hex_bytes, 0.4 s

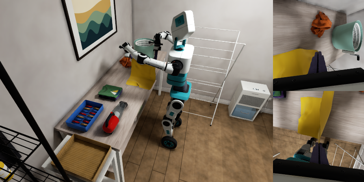R 209 874 1643, -6 98 -17, 31 18 93, 2. L -62 880 1732, 21 79 57, 27 -61 74, 2. Base. Camera 1111, 0 62 78, 100 0 0

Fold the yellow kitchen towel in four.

7E06358D181980F7FEFFF7CE637736871801815FFE800800800
